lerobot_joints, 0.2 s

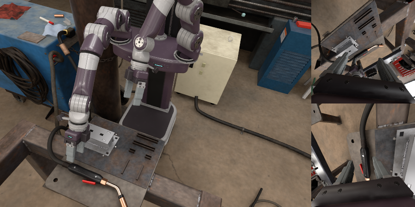R joints -11 63 13 51 -11 27 -72, 694 -89 764, 45 0 -89, -89 -3 -45, 56. L joints -27 20 -3 131 98 -15 -121, 457 54 918, 55 1 -84, 60 70 40, 85. Torso joints 601. Base. Camera 982 287 1528, -65 -16 -74, -33 94 8
{"right_j1.pos": -10.7, "right_j2.pos": 63.0, "right_j3.pos": 13.3, "right_j4.pos": 50.7, "right_j5.pos": -11.0, "right_j6.pos": 27.0, "right_j7.pos": -72.4, "right_grip.pos": 60, "left_j1.pos": -26.6, "left_j2.pos": 19.7, "left_j3.pos": -3.4, "left_j4.pos": 131.3, "left_j5.pos": 98.2, "left_j6.pos": -14.7, "left_j7.pos": -121.4, "left_grip.pos": 91, "t1.pos": 600.6, "forward.pos": 0.0, "left.pos": 0.0, "turn_left.pos": 0.0}

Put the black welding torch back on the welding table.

{"right_j1.pos": -10.6, "right_j2.pos": 60.5, "right_j3.pos": 11.4, "right_j4.pos": 50.9, "right_j5.pos": -9.4, "right_j6.pos": 31.6, "right_j7.pos": -74.2, "right_grip.pos": 60, "left_j1.pos": -26.6, "left_j2.pos": 19.7, "left_j3.pos": -3.4, "left_j4.pos": 131.3, "left_j5.pos": 98.2, "left_j6.pos": -14.7, "left_j7.pos": -121.4, "left_grip.pos": 91, "t1.pos": 600.6, "forward.pos": 0.0, "left.pos": -0.1, "turn_left.pos": 0.0}
